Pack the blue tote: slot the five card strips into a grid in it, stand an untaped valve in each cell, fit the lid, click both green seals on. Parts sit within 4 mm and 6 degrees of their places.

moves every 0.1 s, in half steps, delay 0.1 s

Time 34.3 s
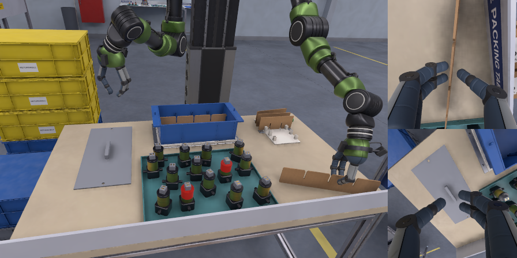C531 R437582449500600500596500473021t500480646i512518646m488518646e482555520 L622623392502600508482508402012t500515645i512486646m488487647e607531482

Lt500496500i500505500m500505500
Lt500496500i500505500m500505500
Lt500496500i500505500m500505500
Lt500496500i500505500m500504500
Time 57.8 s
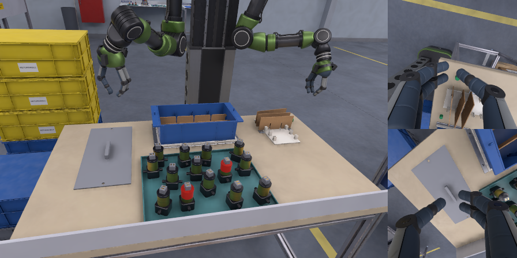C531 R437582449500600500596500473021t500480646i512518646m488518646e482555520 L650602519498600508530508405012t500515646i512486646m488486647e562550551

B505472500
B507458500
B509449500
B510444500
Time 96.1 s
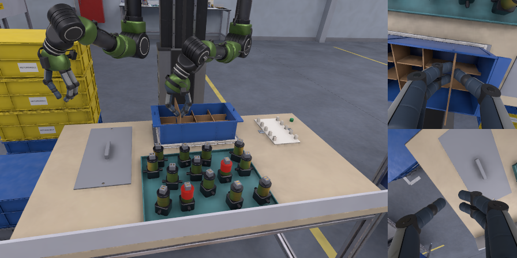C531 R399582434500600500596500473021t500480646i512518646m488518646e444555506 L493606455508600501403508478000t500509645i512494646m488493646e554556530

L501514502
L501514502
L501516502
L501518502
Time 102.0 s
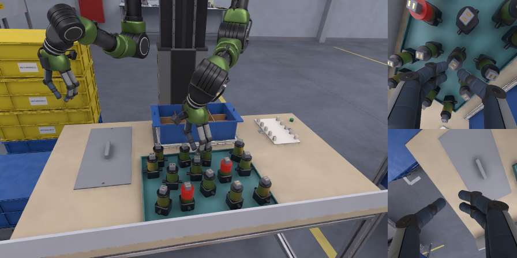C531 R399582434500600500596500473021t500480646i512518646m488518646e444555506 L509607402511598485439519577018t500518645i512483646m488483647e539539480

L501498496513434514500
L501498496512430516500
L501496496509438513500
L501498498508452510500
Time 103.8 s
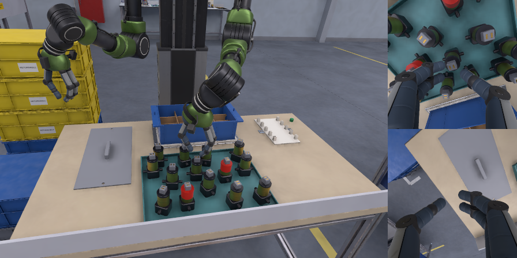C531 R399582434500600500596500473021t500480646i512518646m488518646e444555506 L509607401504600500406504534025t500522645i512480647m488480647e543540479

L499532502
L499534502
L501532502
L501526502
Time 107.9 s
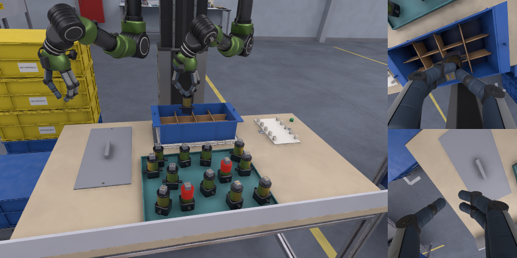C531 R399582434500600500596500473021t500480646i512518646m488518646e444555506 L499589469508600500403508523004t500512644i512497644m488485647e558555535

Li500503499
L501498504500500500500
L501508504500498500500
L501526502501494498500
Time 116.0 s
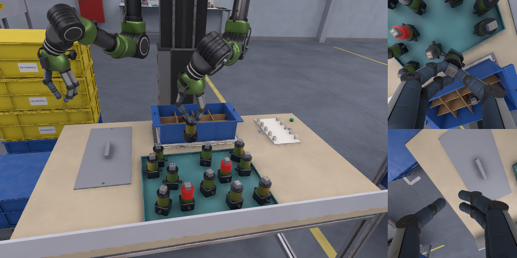C531 R399582434500600500596500473021t500480646i512518646m488518646e444555506 L506593432505600496405506532004t500512645i512485647m488498644e547553509

L546466597501414498500
L546468597501414498500
L547470595499414498500
L545474595499416498500
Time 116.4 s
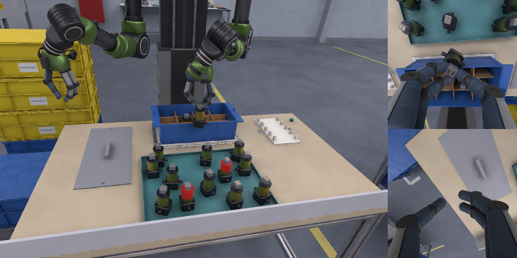C531 R399582434500600500596500473021t500480646i512518646m488518646e444555506 L513588447507600500401507485004t500512645i512485647m488498644e554556528

L544480591501420498500
L534502573501438498500i500519492m500503499
L526524550501456498500
L513528528501476498500
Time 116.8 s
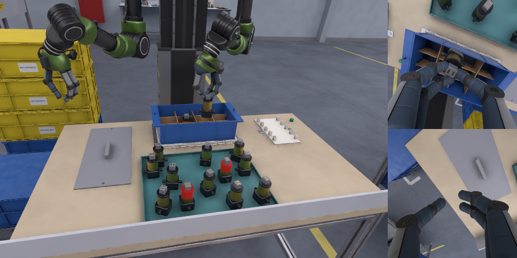C531 R399582434500600500596500473021t500480646i512518646m488518646e444555506 L519587459508600502414508450004t500512645i512485647m488498645e560554544

hold
hold
L501502502
hold
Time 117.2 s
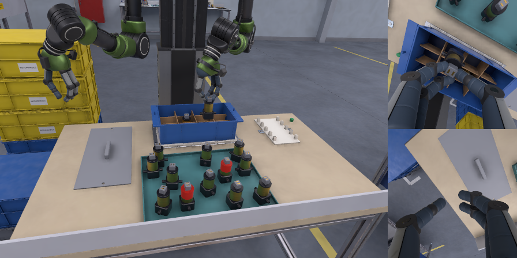C531 R399582434500600500596500473021t500480646i512518646m488518646e444555506 L520590460508600503416509446004t500512645i512485647m488498645e561554546

hold
L503516505499496502500
L503536503499494502500
L503558503499492502500
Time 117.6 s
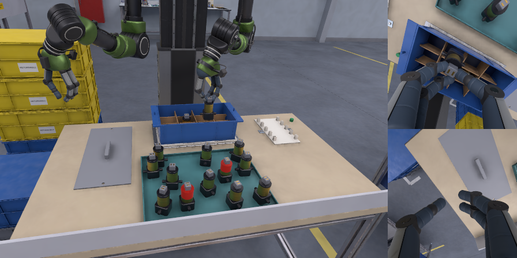C531 R399582434500600500596500473021t500480646i512518646m488518646e444555506 L520592461508600503417508445004t500512645i512485647m488498645e561554547

L503572503
L501580502
L501582504
L501576504i500520491m500502499
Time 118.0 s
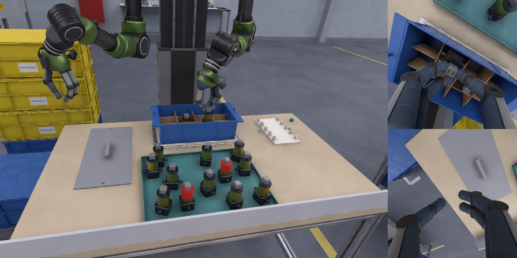C531 R399582434500600500596500473021t500480646i512518646m488518646e444555506 L520604460507600504418508443004t500512645i512485647m488498645e562553549

L501566504
L501550502
L499534502
L499518502
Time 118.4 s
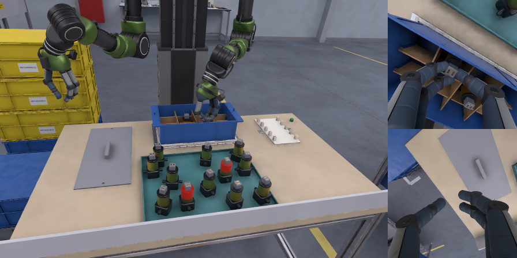C531 R399582434500600500596500473021t500480646i512518646m488518646e444555506 L520613461507600504418508443004t500512645i512486647m488497645e562553549

L499508502
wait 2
Lt500489496i500516494m500501500
Lt500496499i500506498
Lt500501500i500499500m500499500
Lt500502500i500498500m500498500
L501502502t500504500i500497500m500496500
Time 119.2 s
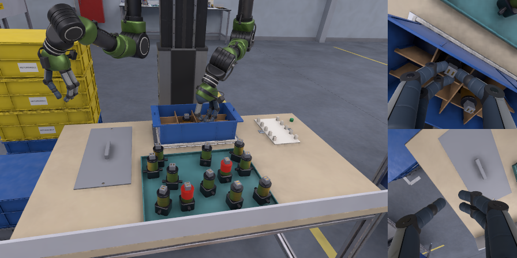C531 R399582434500600500596500473021t500480646i512518646m488518646e444555506 L520614461507600503418508443007t500514645i512483647m488496645e562553549

Lt500505500i500497500m500495500
Lt500510501i500494499m500484501
Lt500511501i500497499
Lt500504501
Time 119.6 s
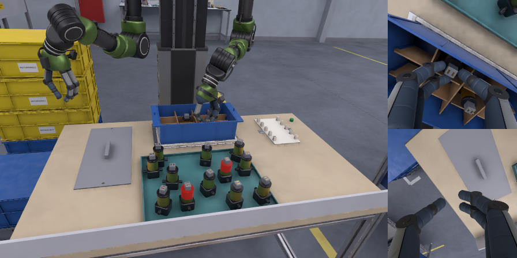C531 R399582434500600500596500473021t500480646i512518646m488518646e444555506 L520615461507600503418508443020t500520645i512479647m488487645e562553549

Li500501500m500495501
Lt500498500
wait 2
L501474502
L501450498
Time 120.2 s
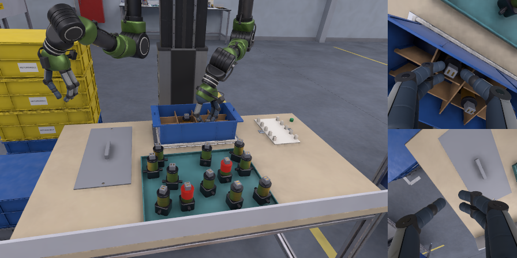C531 R399582434500600500596500473021t500480646i512518646m488518646e444555506 L520615461507600503418508443026t500522645i512480647m488479646e562553549

L500430469501492498500
L497432433503480497500
L496456391508468494500
L494486360510460492500
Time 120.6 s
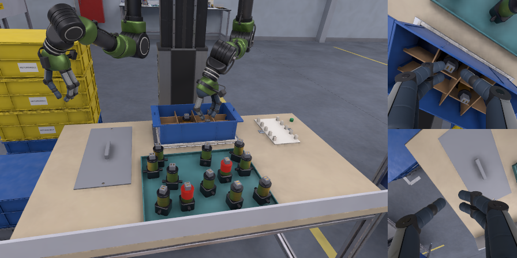C531 R399582434500600500596500473021t500480646i512518646m488518646e444555506 L520605455508600504422509438026t500522645i512480647m488479647e559555541

L495508341513456491500
L495518341512454493500
L498516363510460494500
L497514394507468496500
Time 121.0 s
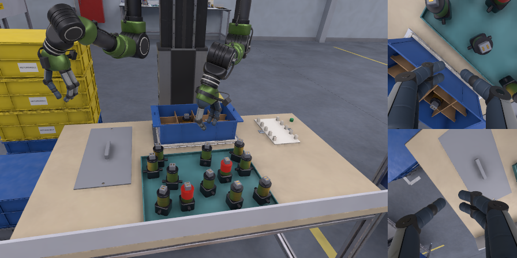C531 R399582434500600500596500473021t500480646i512518646m488518646e444555506 L519605434510599513437516424026t500522645i512480647m488479647e552555522

L499506435503480497500
L500502469
hold
hold
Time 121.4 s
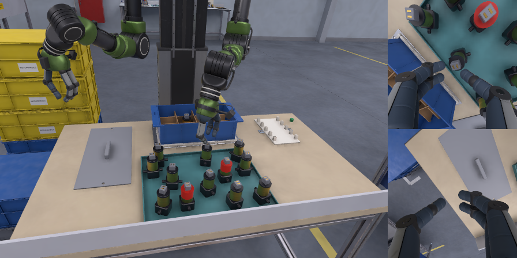C531 R399582434500600500596500473021t500480646i512518646m488518646e444555506 L519607420510598518449520417026t500522645i512480647m488479647e548552507

hold
hold
hold
L501512502
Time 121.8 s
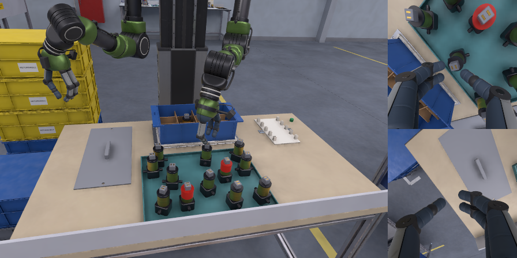C531 R399582434500600500596500473021t500480646i512518646m488518646e444555506 L519607419510598517449520417026t500522645i512480647m488479647e548552507

L501522502
L501532502500502500500
L501534502
L501532502
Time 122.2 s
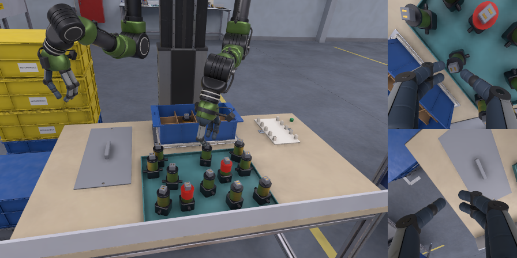C531 R399582434500600500596500473021t500480646i512518646m488518646e444555506 L519610419510598518449520417026t500522645i512480647m488479647e548552507

L501528502
L501518502
hold
hold
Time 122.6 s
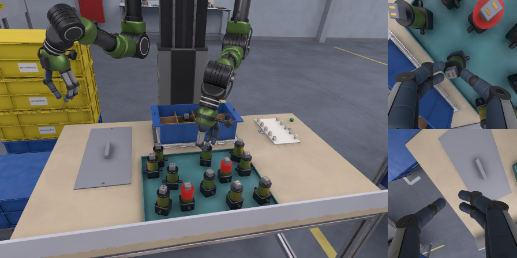C531 R399582434500600500596500473021t500480646i512518646m488518646e444555506 L519615419510598517448520417026t500522645i512480647m488479647e547552507

L501500502
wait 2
Lt500496500i500505500m500505500
hold
Lt500496500i500505500m500505500
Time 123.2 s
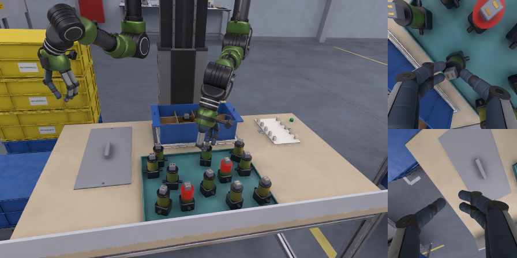C531 R399582434500600500596500473021t500480646i512518646m488518646e444555506 L519615419510598517448520417020t500520645i512483647m488482647e547552507

Lt500502500i500505500m500505500
Li500505500m500501500
Li500505500
Li500505500m500499500
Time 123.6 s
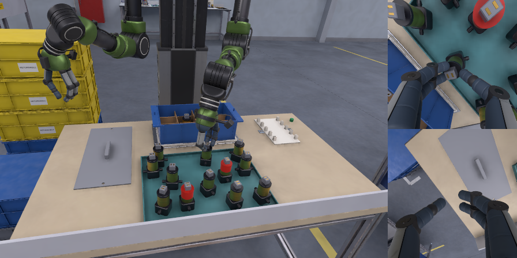C531 R399582434500600500596500473021t500480646i512518646m488518646e444555506 L519615419510598517448520417018t500521645i512487647m488484647e547552507

Li500505500
Li500506500
Li500501499m500502499
Lt500494498i500504498m500506498
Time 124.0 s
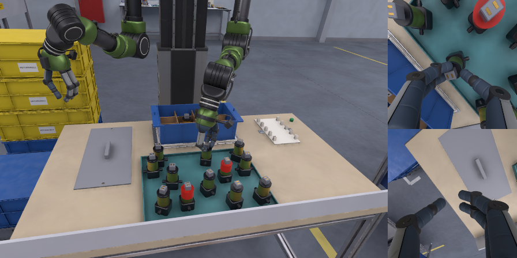C531 R399582434500600500596500473021t500480646i512518646m488518646e444555506 L519615419510598517448520417017t500522645i512493647m488483647e547552507

Lt500491497i500505497m500508497
L501486502t500490497i500506497m500508497
L501466502t500492497i500507497m500508497
L501432502t500491497
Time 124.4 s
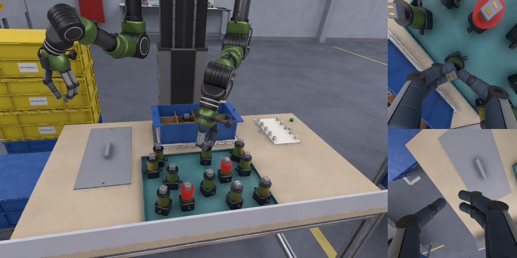C531 R399582434500600500596500473021t500480646i512518646m488518646e444555506 L519614419510598517448520417007t500516644i512496644m488487646e548552507

L501398504m500509497
L504376522500510500500t500492497m500510497
L509372550500524500500t500491497i500504499m500512496
L518394586499542502500t500489496i500505498m500513495
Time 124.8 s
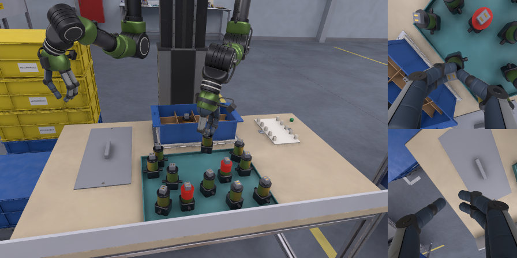C531 R399582434500600500596500473021t500480646i512518646m488518646e444555506 L519600421510598517446520418005t500515643i512498644m488487646e548553508

L524426618499558502500
L531458641499568502500t500488495i500505498m500515494
L531476653499574502500
L532484658501578502500
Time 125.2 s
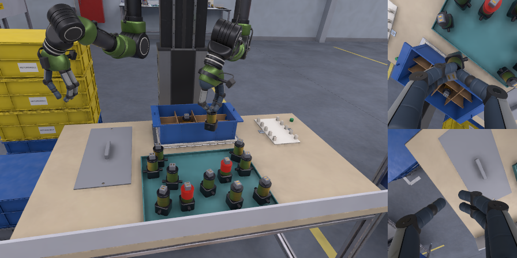C531 R399582434500600500596500473021t500480646i512518646m488518646e444555506 L523587441515598511421518442004t500514643i512499644m488487646e553555524

L532486658501578502500
L532488658501580502500
L532488658501578502500
L531492655501578502500
